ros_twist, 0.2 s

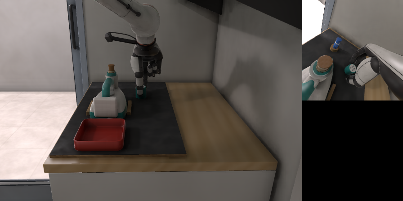R 824 -78 846, 1 0 -100, 83 56 1, 55, tips 21 29 176, 34 104 178, 9 105 178, -14 59 85, -31 58 77. Base. Camera 84 -648 1157, 76 54 -36, 58 -81 1

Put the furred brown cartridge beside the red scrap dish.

twist: {linear: {x: 0.000, y: 0.000, z: 0.000}, angular: {x: 0.00, y: 0.00, z: 0.00}}
gripper: {position: 0.056}
thumb: {thumb_x: 0.000, thumb_y: 0.000, thumb_z: 0.000}
index: {index_x: 0.000, index_y: 0.000, index_z: 0.000}
middle: {middle_x: 0.000, middle_y: 0.000, middle_z: 0.000}
ring: {ring_x: 0.000, ring_y: -0.003, ring_z: 0.021}
little: {little_x: 0.002, little_y: -0.004, little_z: 0.011}
cmd_vel: {linear: {x: 0.000, y: 0.000}, angular: {z: 0.00}}
